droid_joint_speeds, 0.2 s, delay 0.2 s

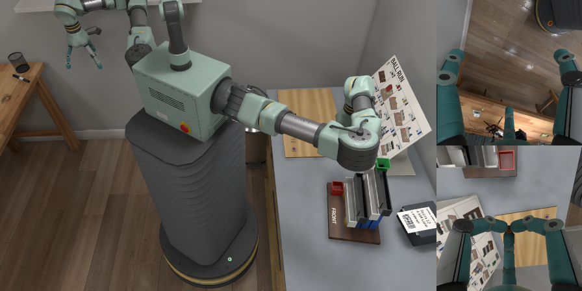R joints 47 104 -53 126 -115 97 91, 271 -490 203, 0 0 -100, 10 99 0, 7, tips 0 -12 132, 10 5 132, -10 6 132. L joints 100 41 72 115 -61 -119 -28, 49 608 280, 0 0 -100, 0 -100 0, 142, tips 0 82 147, 71 -41 147, -71 -41 147. Torso joints 420. Base. Camera -608 -653 1170, 49 42 -77, 58 -81 -7

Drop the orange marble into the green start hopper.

[-0.12, 0.20, 0.05, -0.67, 0.23, 0.08, -0.87, 1.00, 0.000, 0.000, 0.000, 0.000, 0.000, 0.000, 0.000, 0.000, 0.000, 0.00, 0.00, 0.00, 0.00, 0.00, 0.00, 0.00, 0.00, 0.000, 0.000, 0.000, 0.000, 0.000, 0.000, 0.000, 0.000, 0.000, 0.000, 0.000, 0.000, 0.00]
